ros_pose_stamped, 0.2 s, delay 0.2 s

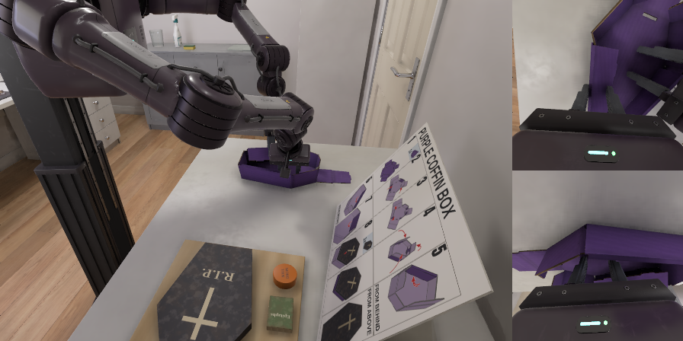R 508 33 818, 9 47 -88, -99 17 -1, 39. L 456 112 851, 0 -5 -100, 1 -100 5, 32. Base. Camera 388 -748 1320, 2 84 -54, 100 -3 -2
right_pose: {position: {x: 0.5078, y: 0.0330, z: 0.8185}, orientation: {x: -0.626, y: 0.739, z: 0.157, w: 0.193}}
right_gripper: {position: 0.0388}
left_pose: {position: {x: 0.4564, y: 0.1115, z: 0.8512}, orientation: {x: 1.000, y: 0.007, z: 0.002, w: 0.023}}
left_gripper: {position: 0.0319}
base: {forward: 0.0000, left: 0.0000, turn_left: 0.000}

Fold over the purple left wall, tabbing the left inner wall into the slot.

right_pose: {position: {x: 0.5075, y: 0.0348, z: 0.8160}, orientation: {x: -0.627, y: 0.738, z: 0.155, w: 0.194}}
right_gripper: {position: 0.0384}
left_pose: {position: {x: 0.4569, y: 0.1099, z: 0.8486}, orientation: {x: 1.000, y: 0.008, z: 0.003, w: 0.013}}
left_gripper: {position: 0.0385}
base: {forward: 0.0005, left: 0.0001, turn_left: 0.001}
